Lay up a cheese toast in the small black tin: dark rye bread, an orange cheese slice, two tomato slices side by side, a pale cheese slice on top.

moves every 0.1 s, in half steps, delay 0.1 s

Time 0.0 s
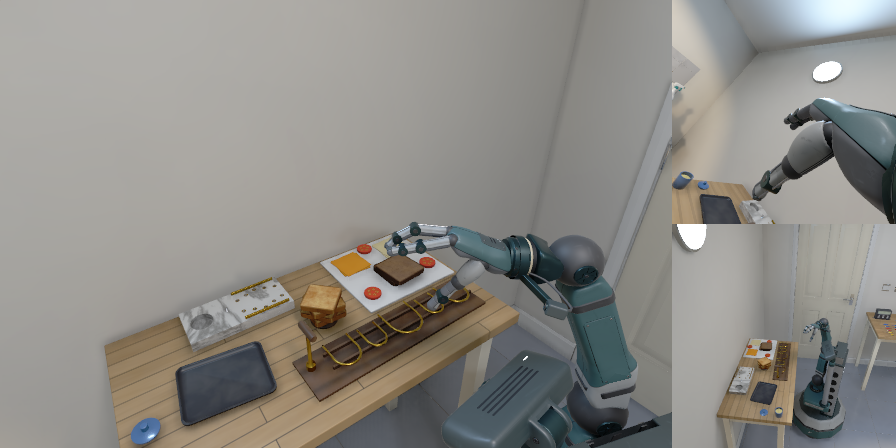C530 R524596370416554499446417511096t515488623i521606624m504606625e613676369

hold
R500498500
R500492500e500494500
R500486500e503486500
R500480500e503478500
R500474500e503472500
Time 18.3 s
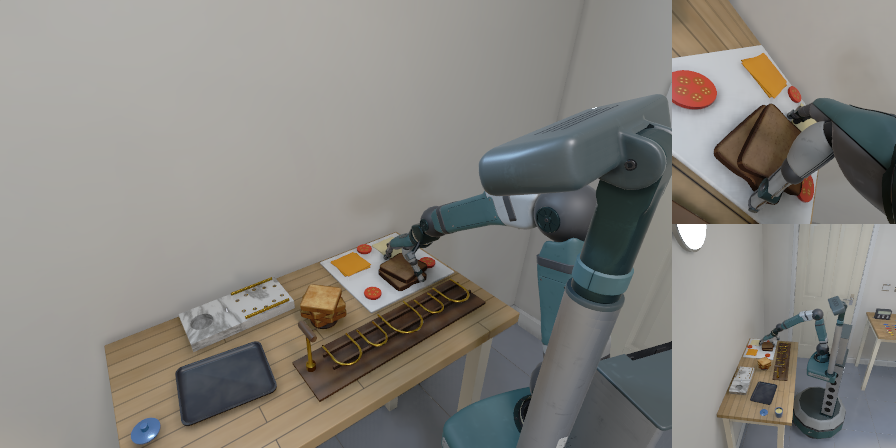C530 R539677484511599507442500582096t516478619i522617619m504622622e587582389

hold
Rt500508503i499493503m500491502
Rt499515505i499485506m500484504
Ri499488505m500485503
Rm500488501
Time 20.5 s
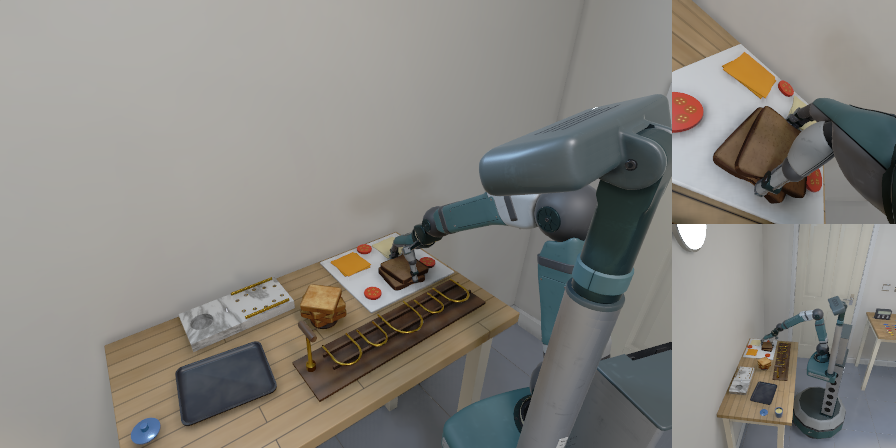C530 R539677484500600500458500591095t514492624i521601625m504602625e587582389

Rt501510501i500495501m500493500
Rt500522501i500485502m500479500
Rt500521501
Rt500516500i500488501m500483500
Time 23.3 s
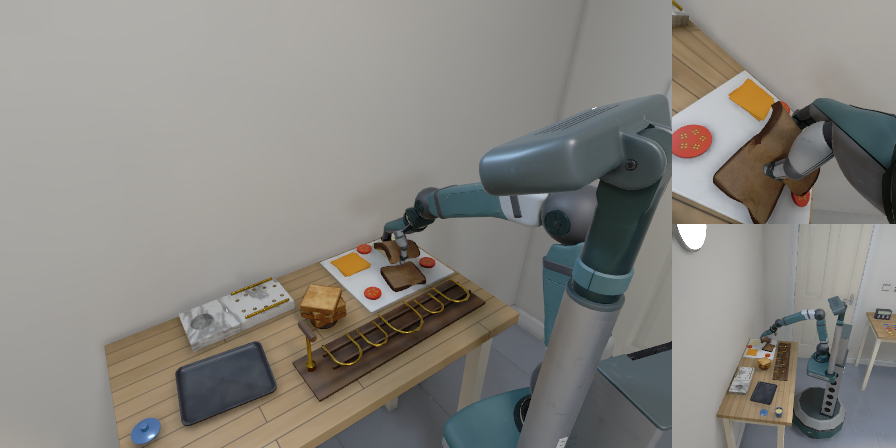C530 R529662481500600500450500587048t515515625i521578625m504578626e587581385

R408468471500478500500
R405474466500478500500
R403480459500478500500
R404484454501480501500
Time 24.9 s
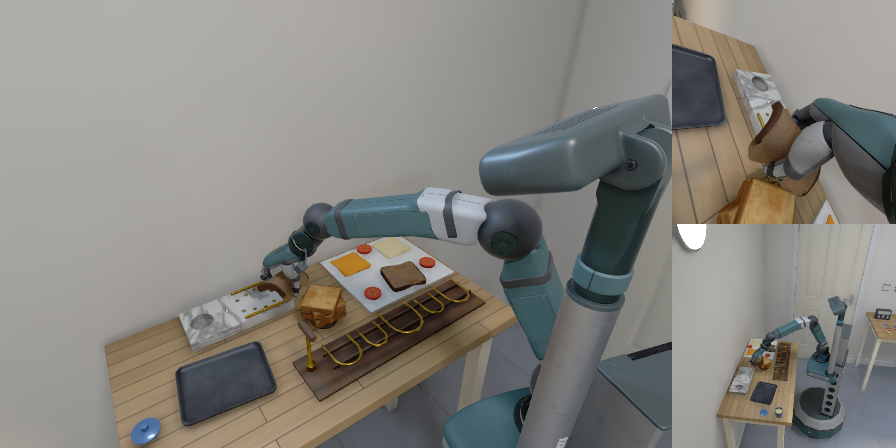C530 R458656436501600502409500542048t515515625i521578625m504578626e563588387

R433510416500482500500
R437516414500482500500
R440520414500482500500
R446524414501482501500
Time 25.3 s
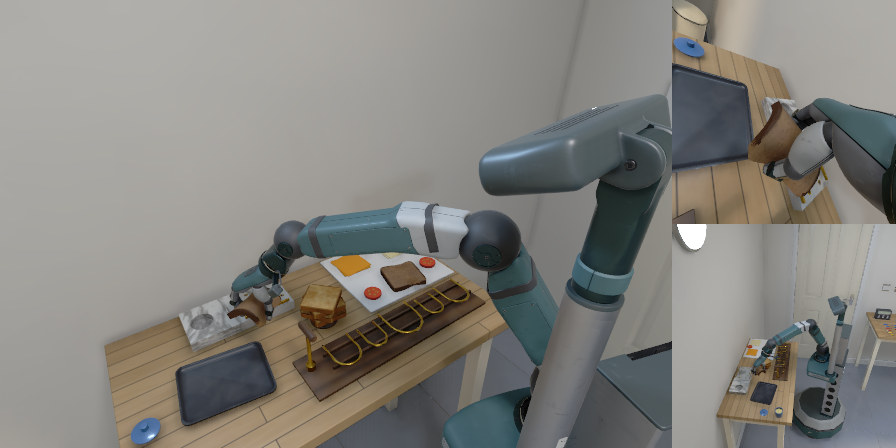C530 R442659417501600502404501528048t515515625i521578625m504578626e553592384

R450530415501482501500
R459528426500486500500
R468524439499490501500
R479518454499492501500
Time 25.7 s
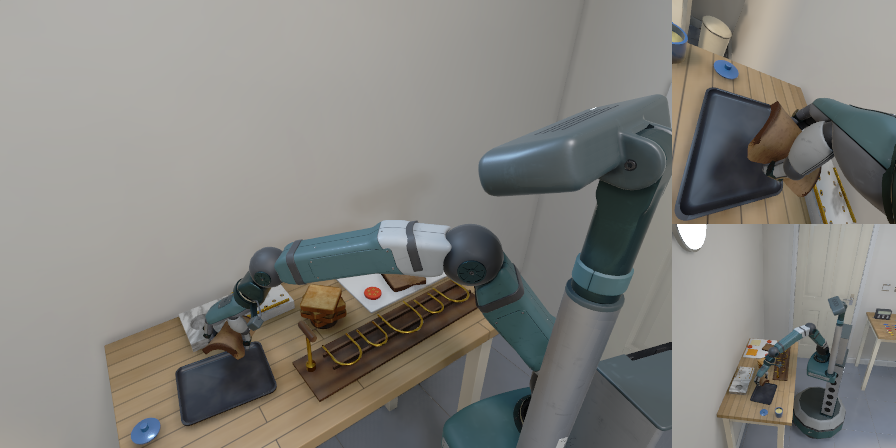C530 R433665401501600503401500517048t515515625i521578625m504578626e546596381

R487512467500494500500
R490506478
R494504486499498501500
R497502492
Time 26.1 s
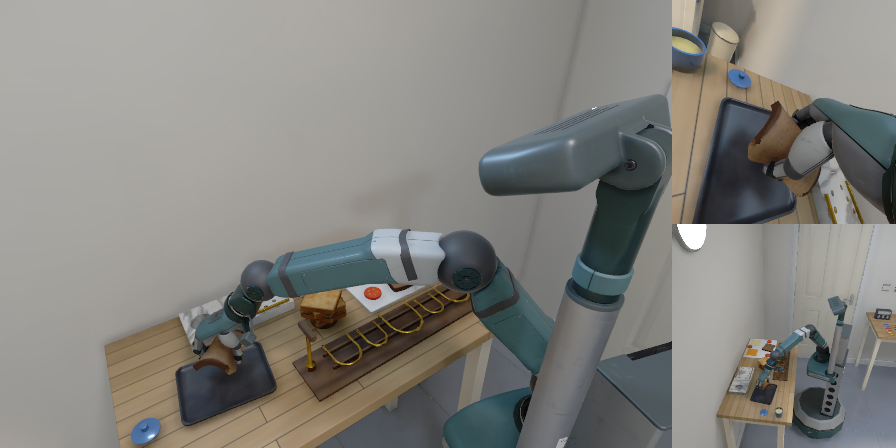C530 R430667396501600503401500514048t515515625i521578625m504578626e544597379

hold
hold
hold
R498518496503494500500
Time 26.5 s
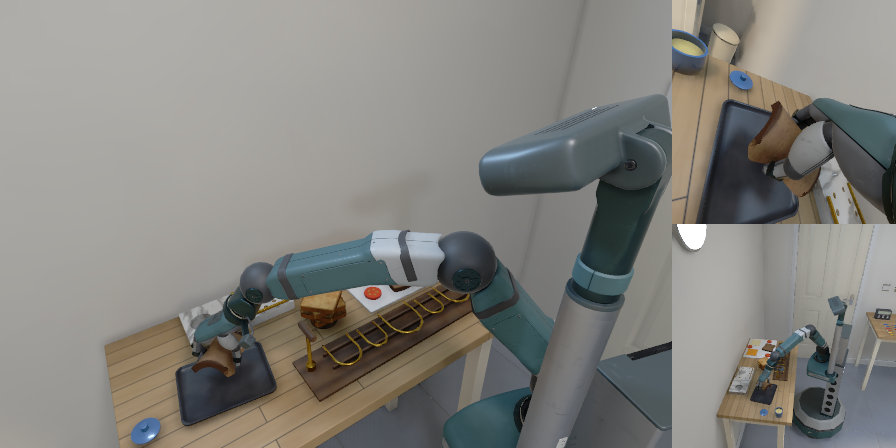C530 R430667396500600503401500514048t515515625i521578625m504578626e544597379

R497538492508488500500
R498542493508488500500
R500534497508488500500
R500524497506490500500
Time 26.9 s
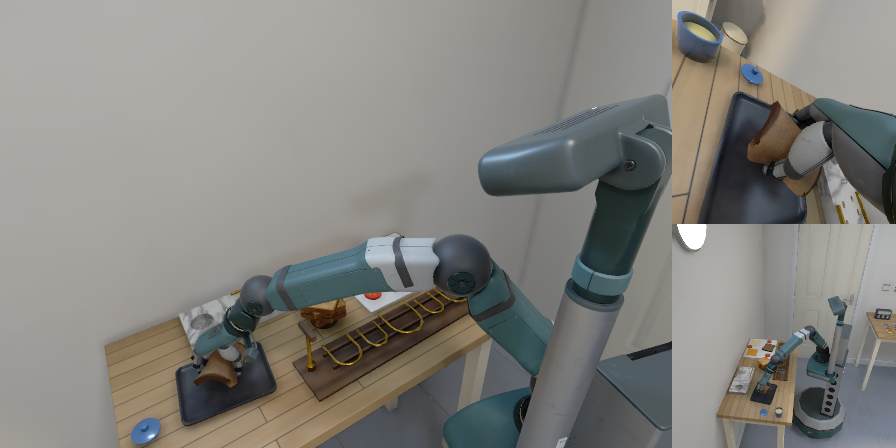C530 R430675395500600507400500507048t515515625i521578625m504578626e543598379

R500520497506494500500
R500512500503496500500
hold
hold
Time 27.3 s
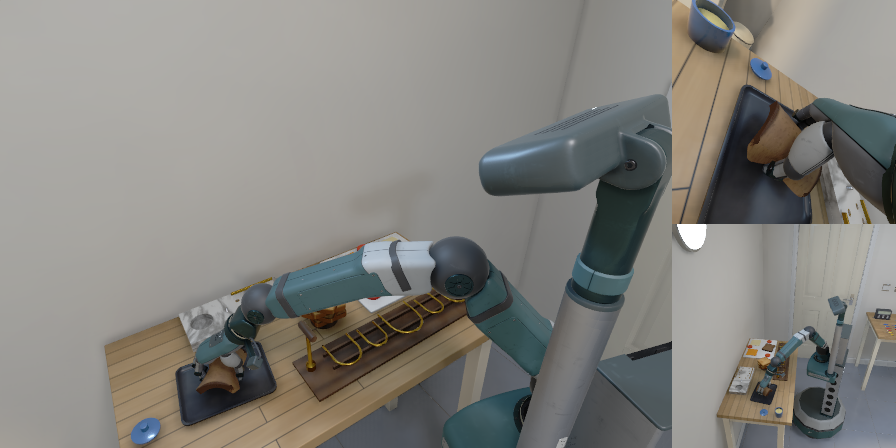C530 R429678395500599511400500502048t515515625i521578625m504578626e542599379

hold
Rt500486499i500515500m500516499
Rt501481500i500509501m500521501
Rt501482500i500507501m500521500
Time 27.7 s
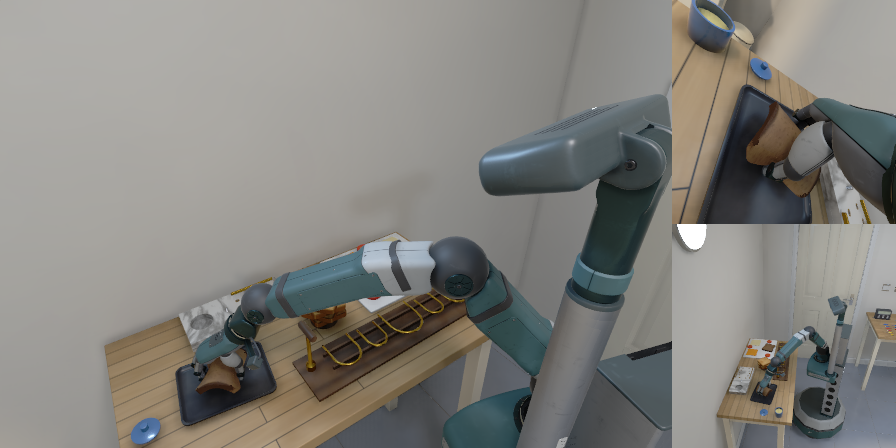C530 R429678395500599511400500502070t515504625i521588626m504591626e542599379

Rt500486499i500503501m500514499
Rt500492499i500504501
Ri500506500
Ri500506499
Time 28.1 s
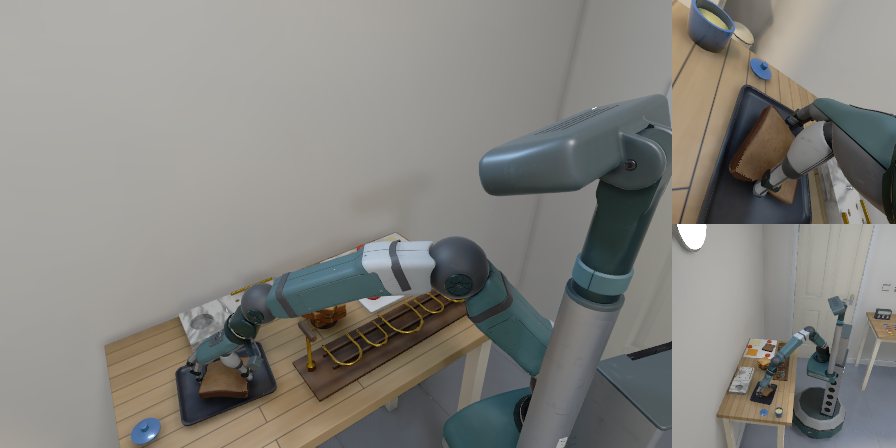C530 R429678395500599511400500502094t515490624i521593627m504605625e542599379

Rt500499500i500507499
hold
Ri500504499
Ri500505499
hold
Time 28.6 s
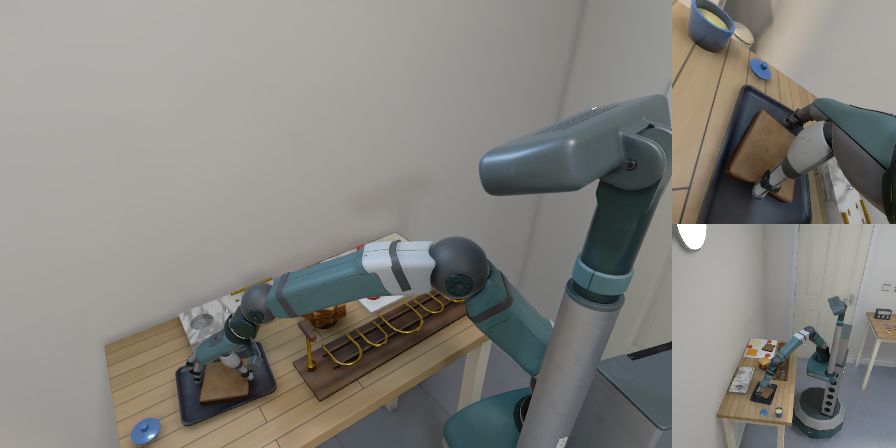C530 R429678395500599511400500502096t515489623i521600626m504605625e542599379

R501496501
R502472504499502501500
R503444511499504501500
R513426530497508500500
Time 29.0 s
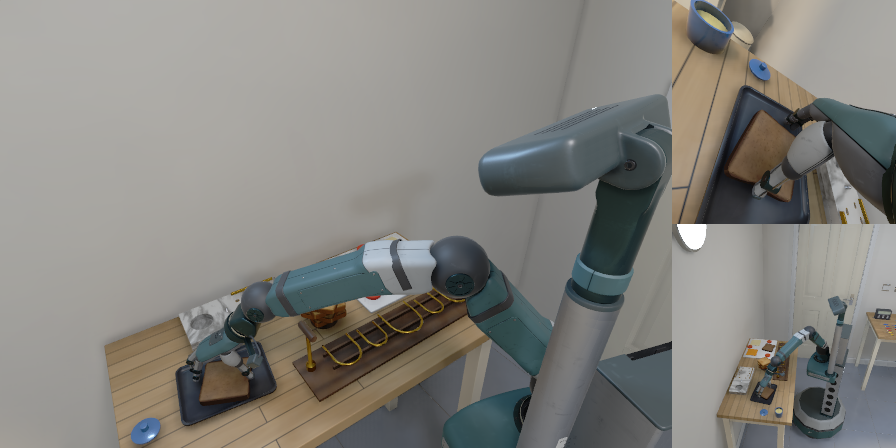C530 R429676395500599510400500503096t515489623i521605624m504605625e542599379

R520424553497512500500
R530446575497516500500
R538468593499518501500
R543484602500520500500
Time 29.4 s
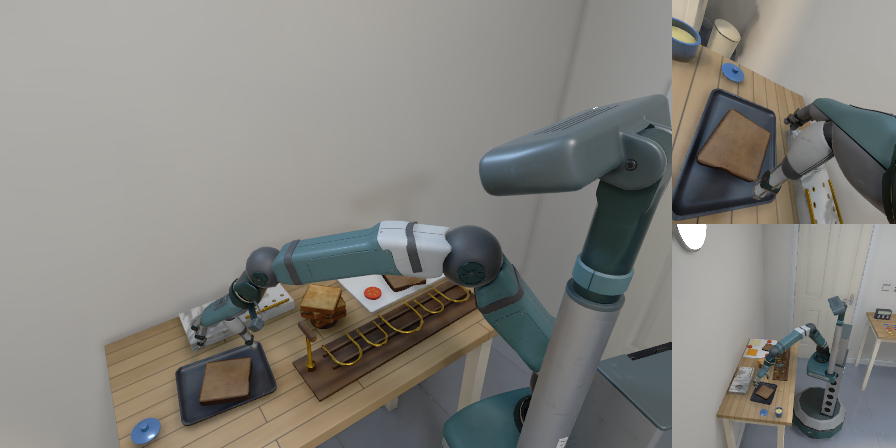C530 R435661408501600509401499513096t515489623i521605624m504605625e549594383

R544490604499522499500
R544494604497522500500
R546494605499522501500
R548494605499522501500
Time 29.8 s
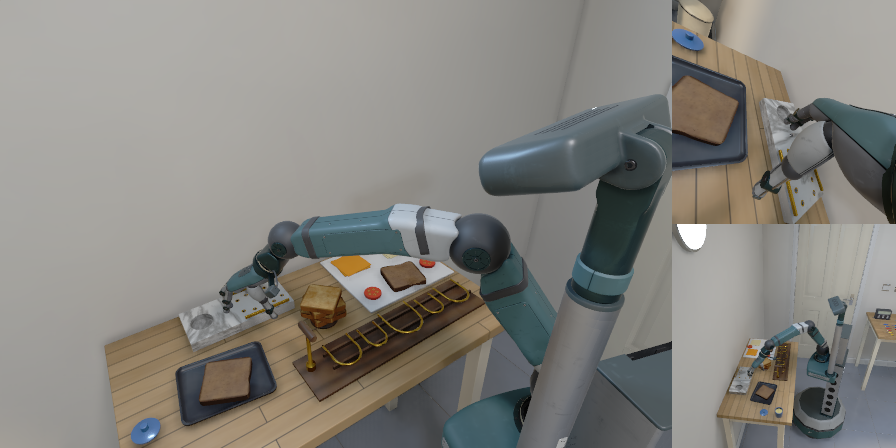C530 R444659429501600507404499529096t515489623i521605624m504605625e553593388

R550494603500522500500
R555498600500520500500
R561498597500522500500
R566500594499522501500
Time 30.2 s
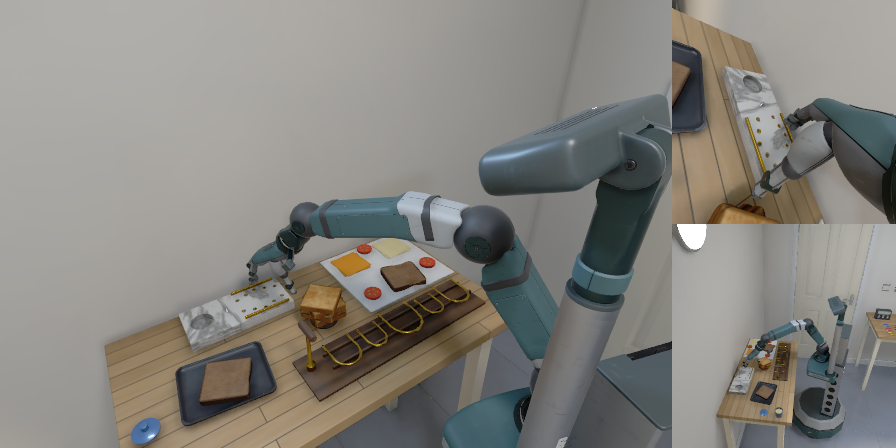C530 R453658448502600506409499542096t515489623i521605624m504605625e556593393

R572502591499522501500
R574504588500522500500
R576506586500522500500
R577512585499522501500
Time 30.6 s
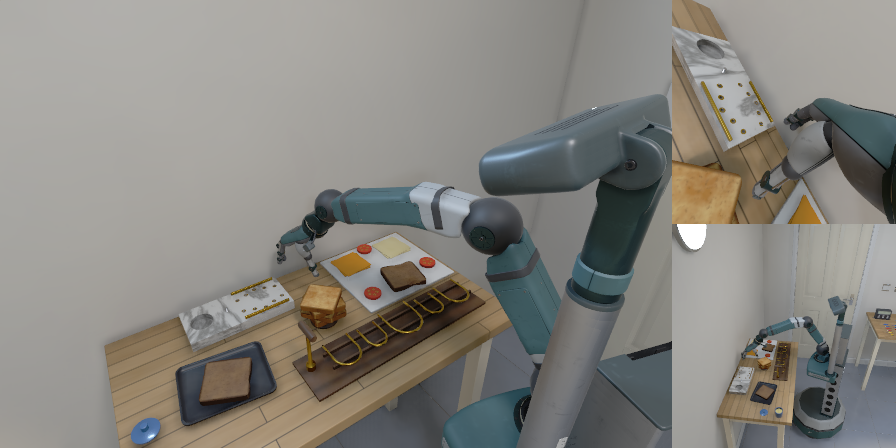C530 R468658467502600505418499557096t515489623i521605624m504605625e561592397

R580516582499522501500
R581520578500522500500
R583526572500520500500
R580532564500520500500
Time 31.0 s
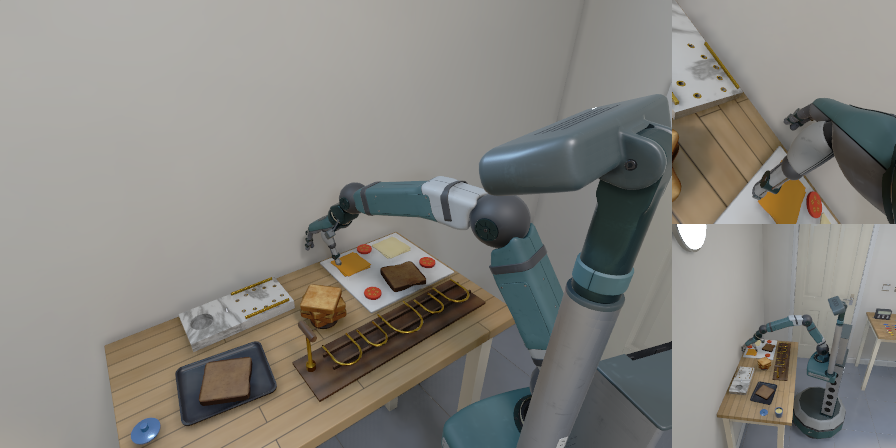C530 R484661484501600503429499570096t515489623i521605624m504605625e566591402

R573530557499518501500
R553522542500512500500
R535514526500508500500
R522508514
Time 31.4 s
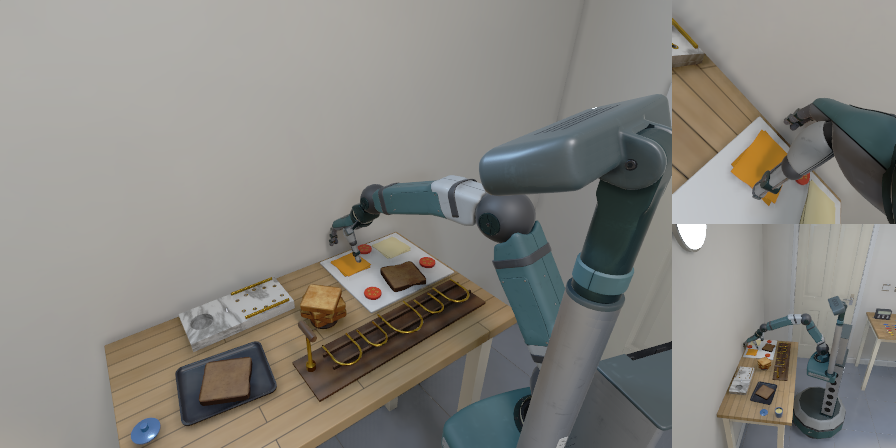C530 R499668496501600502439499579096t515489623i521605624m504605625e570592406

R513504509
hold
R501500501501500501500
hold
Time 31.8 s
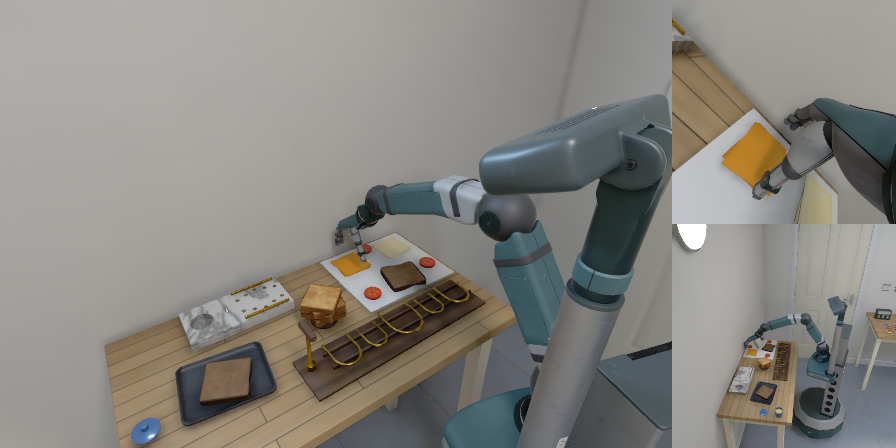C530 R502669498501600503440499580096t515489623i521605624m504605625e570592406

R500498500500500500500
hold
hold
R501520499
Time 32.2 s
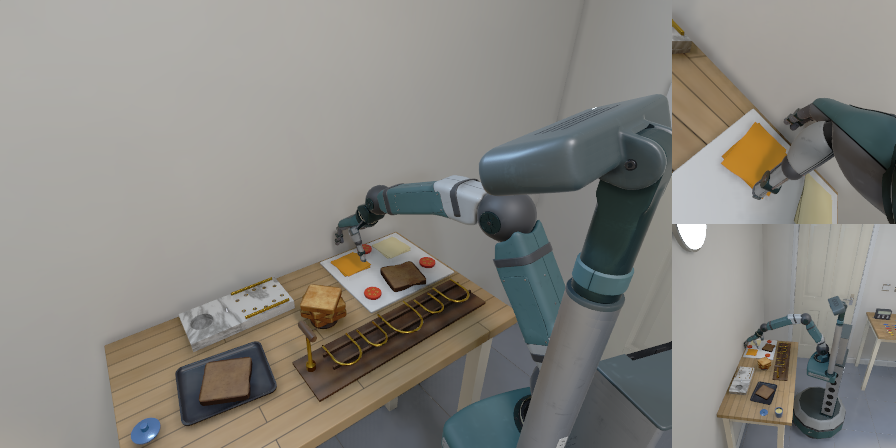C530 R502669498501600503440498580096t515489623i521605624m504605625e570592406

R501538496
R501538496
R500528497
R501524499
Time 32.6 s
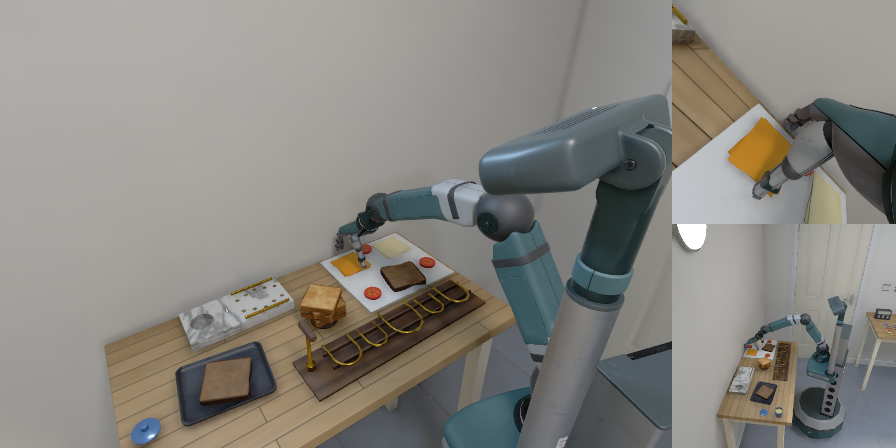C530 R502675497501600503440498580096t515489623i521605624m504605625e569593407

R500518500
R500508500
R500502500
hold
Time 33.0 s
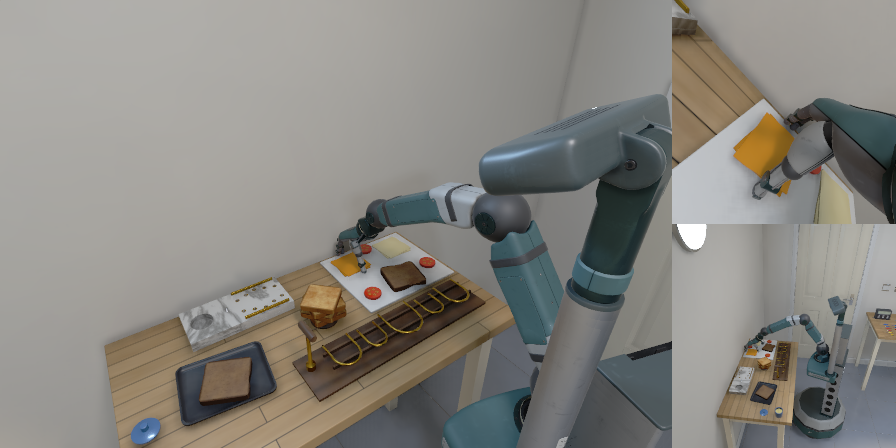C530 R502678497501600503440498580096t515489623i521605624m504605625e569593408

hold
Rt500515501i500486501m500487500
hold
Rt500513500i500488500m500488500
Rt500501500i500501500m500499500
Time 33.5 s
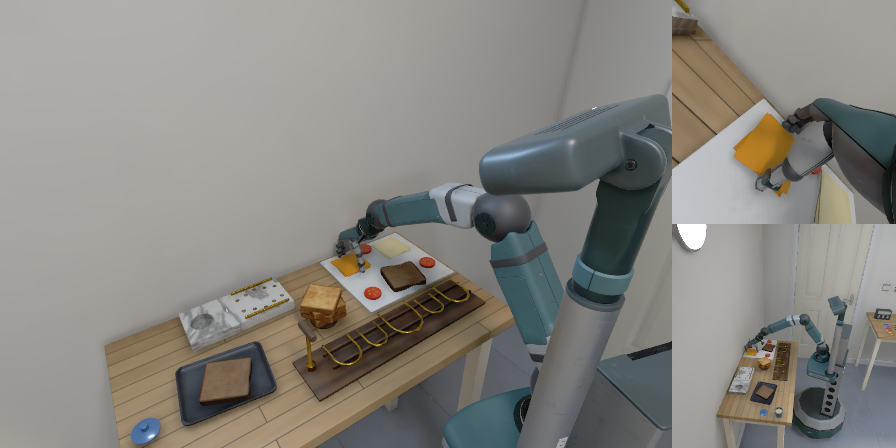C530 R502678497501600503440498580077t516501625i521593626m504594625e569593408

Rt500503500i500499500m500497500
Rt500504500i500497500m500496500
Rm500496500
hold
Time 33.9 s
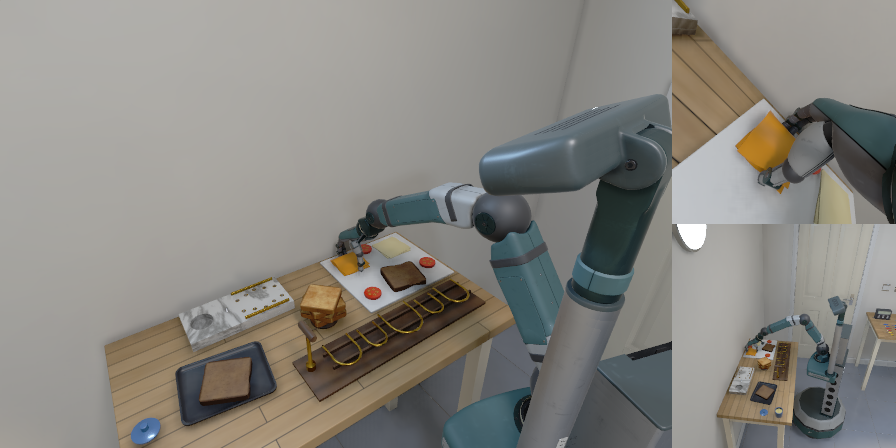C530 R502678497501600503440498580072t516503624i521591626m504590625e569593408

Rt500503500i500498500m500499500
Rm500498500
Ri500498500
Rt500503500
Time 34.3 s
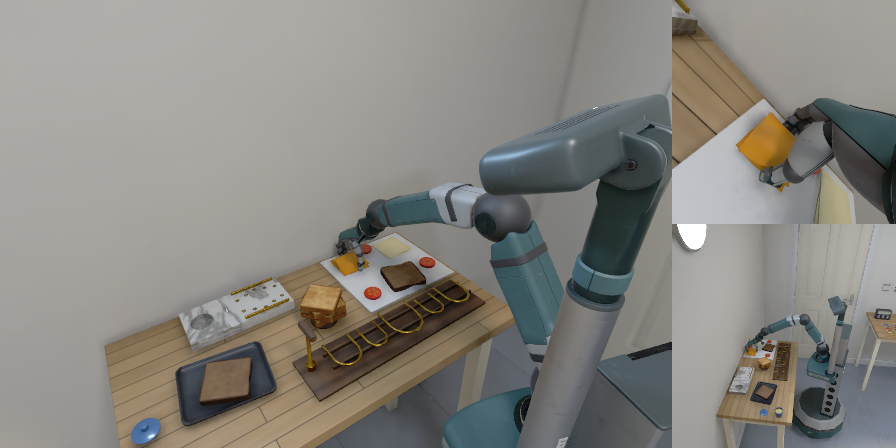C530 R502678497501600503440498580067t515506624i521588625m504587625e569593408

Ri500498500m500499500
Rt500503500m500498500
Rt500503500i500498500
Rt500508500i500495500m500497500
Rt500514500i500491500m500495500
R500498500t501517499i500489499m500493499
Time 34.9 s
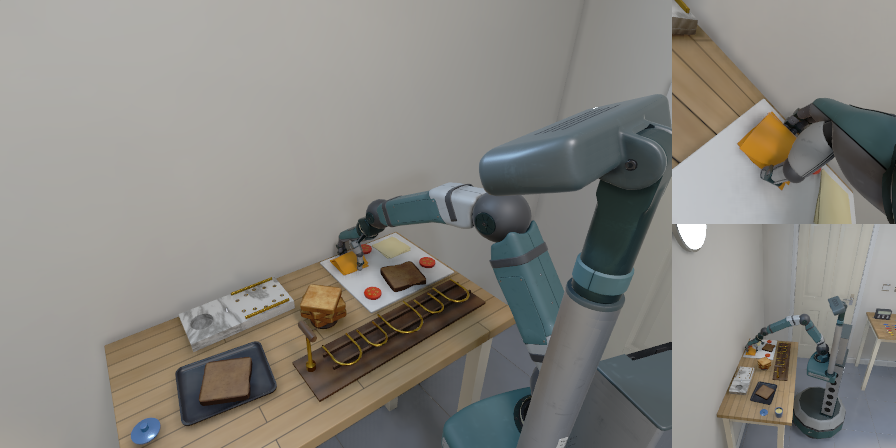C530 R502678497501600503440498580056t515512624i521582625m504584625e569593408

Rt501516498i500490499m500493499
Rt501513498i500490499m500492499
Rt500510498i500492499m500492499
Rt500508499i500492499m500492500
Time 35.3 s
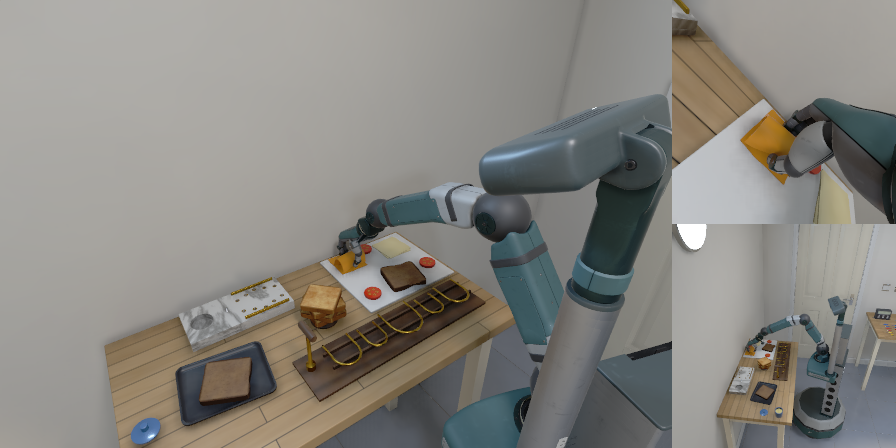C530 R502678497501600503440498580027t516529622i521570624m504574624e569593408

Rt500507499i500493499m500493500
Rt500506499i500494499m500494500
Rt500506499i500495500m500494500
Rt500505499i500496500
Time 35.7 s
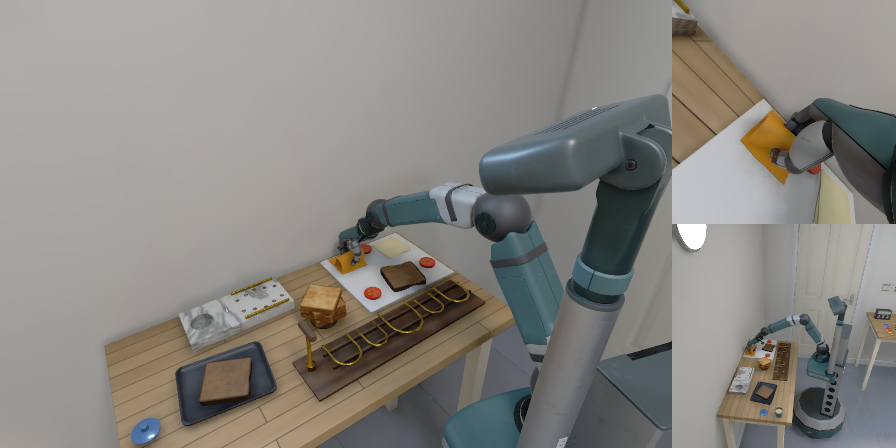C530 R502678497501600503440498580014t516536621i521563623m504567624e569593408

R500498500t500505499i500496499m500496499
Rt500505499i500495499m500496499
Rm500496499
Ri500497500m500497500
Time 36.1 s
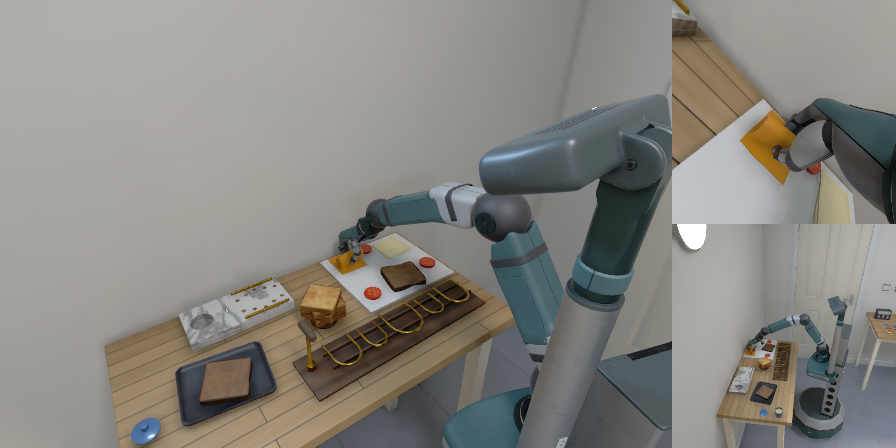C530 R502678497501600503440498580004t516541621i521559623m504562623e569593408

Rt500504499i500496499m500497500
hold
R500498500t500505499i500495499m500497500
hold
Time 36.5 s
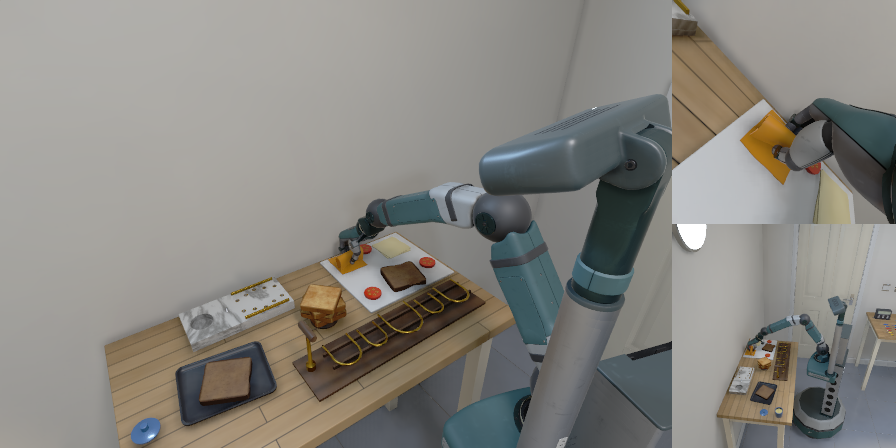C530 R502678497501600503440498580002t517541621i521558624m504558624e569593408

R500498500t500506499
R500498500t500507498i499494498m500497499
Ri499493498
R500498500
hold
Rt500508498i500492498
Rt500508497
Rm500497500
Rt500509497i500491497
hold
Rm500497499
